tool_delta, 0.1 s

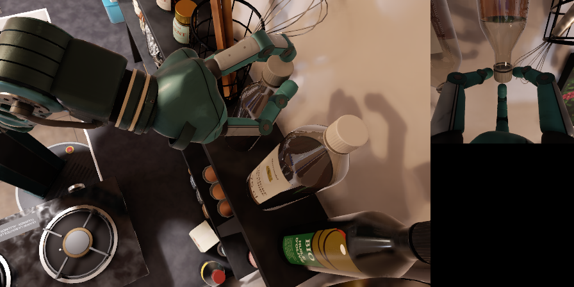R 107 258 200, 89 0 46, -40 -50 77, 34, tips 0 -28 151, 26 15 153, -16 9 149. Camera 1093, 12 93 36, 99 -13 0

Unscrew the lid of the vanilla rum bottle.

R501503502524486500516t500494501i504502500m488507503
